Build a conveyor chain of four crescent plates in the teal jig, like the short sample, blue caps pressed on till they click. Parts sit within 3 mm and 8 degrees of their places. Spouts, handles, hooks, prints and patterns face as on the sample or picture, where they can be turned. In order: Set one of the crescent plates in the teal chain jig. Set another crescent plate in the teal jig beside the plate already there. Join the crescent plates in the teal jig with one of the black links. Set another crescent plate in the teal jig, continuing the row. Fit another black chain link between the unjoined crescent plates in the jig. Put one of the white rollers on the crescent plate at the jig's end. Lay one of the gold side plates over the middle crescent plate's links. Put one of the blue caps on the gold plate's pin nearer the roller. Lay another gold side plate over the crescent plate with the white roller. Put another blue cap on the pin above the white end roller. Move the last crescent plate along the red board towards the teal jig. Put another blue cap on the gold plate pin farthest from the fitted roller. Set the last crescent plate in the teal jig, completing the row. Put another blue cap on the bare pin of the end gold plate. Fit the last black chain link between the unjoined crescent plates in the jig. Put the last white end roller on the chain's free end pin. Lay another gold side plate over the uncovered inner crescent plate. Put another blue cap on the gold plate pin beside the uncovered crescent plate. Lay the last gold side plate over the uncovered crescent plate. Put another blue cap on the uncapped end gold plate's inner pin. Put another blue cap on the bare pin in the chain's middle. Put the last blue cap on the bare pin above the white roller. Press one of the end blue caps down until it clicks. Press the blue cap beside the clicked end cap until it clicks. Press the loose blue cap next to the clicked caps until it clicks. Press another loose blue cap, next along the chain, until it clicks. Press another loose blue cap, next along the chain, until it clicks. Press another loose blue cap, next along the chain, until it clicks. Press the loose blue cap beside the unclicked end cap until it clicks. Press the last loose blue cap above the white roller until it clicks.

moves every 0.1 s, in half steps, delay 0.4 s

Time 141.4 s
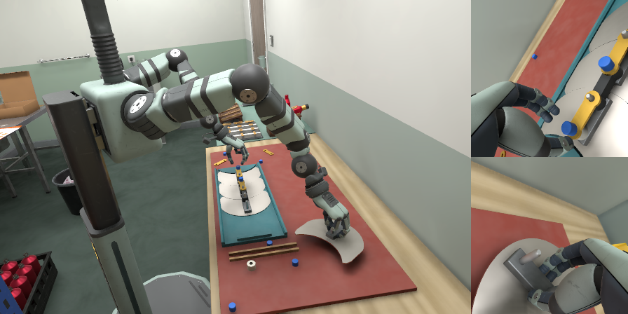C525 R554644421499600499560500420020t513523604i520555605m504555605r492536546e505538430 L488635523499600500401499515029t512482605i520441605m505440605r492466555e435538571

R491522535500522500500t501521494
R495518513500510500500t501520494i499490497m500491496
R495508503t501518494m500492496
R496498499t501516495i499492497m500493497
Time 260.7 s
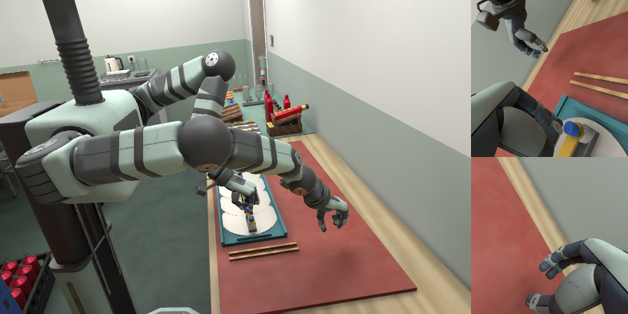C525 R551634412500600499593500536029t512518605i520560605m506560605r491534555e482547366 L497635438514599497404514524000t521461570i514458605m505464565r492467559e485533468

L492524502
L492528502
hold
L494516501e505516507
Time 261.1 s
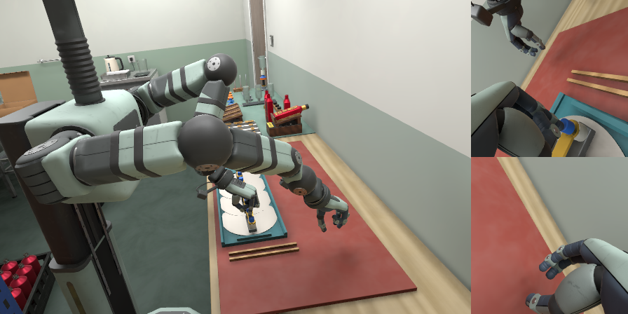C525 R551634412500600499593500536029t512518605i520560605m506560605r491534555e482547366 L497637438515599497404515524000t518463568i515462604m505464562r491466555e485535467

L496500501
L495488515i500497501
L491482538
R496494501500500500500 L487482556
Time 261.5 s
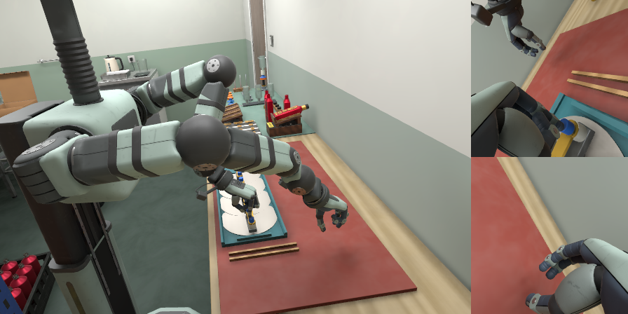C525 R550634412501600499593500536029t512518605i520560605m506560605r491534555e482547366 L497638438516599496404516524000t518463568i515462604m505464562r491466555e486537467

L487492556i500499500
L490504541
L494512520
L496516503
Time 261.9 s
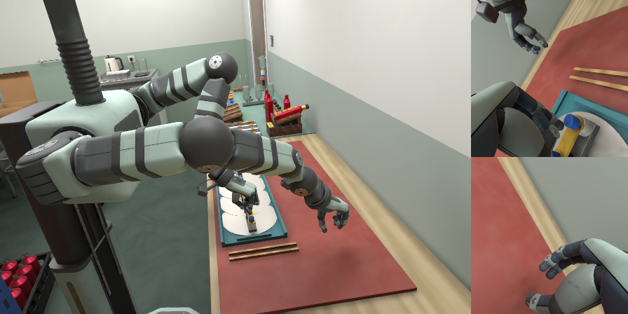C525 R551635412500600499593500536029t512518605i520560605m506560605r491534555e482547366 L497637440514599497404514524000t518463568i515461604m505464562r491466555e486534472

L495518497i499500500
L494518499
L492524500i499496501
L492528500i500498501
